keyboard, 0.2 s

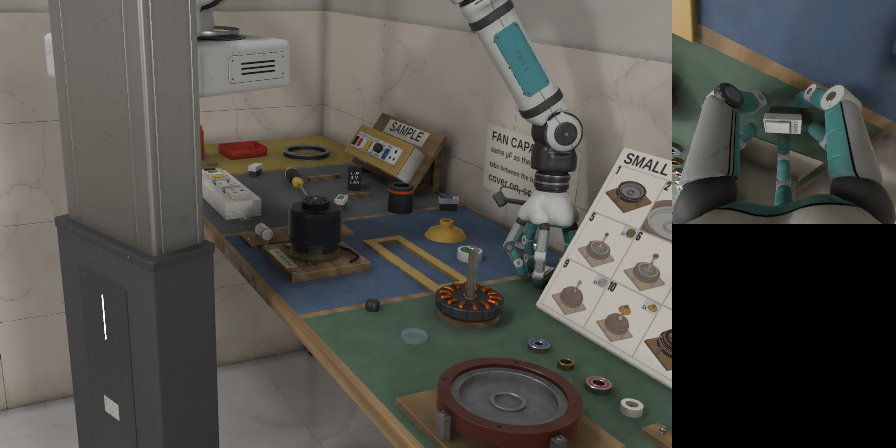R 385 516 1274, -1 99 -10, 100 1 -7, 59, tips 0 -36 146, 33 -11 146, 24 34 147, -21 29 146, -43 -14 146. Base. Camera 544, 1 32 95, 100 -2 0

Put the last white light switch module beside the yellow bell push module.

> z6 middle 0 -1 0 little 1 1 0
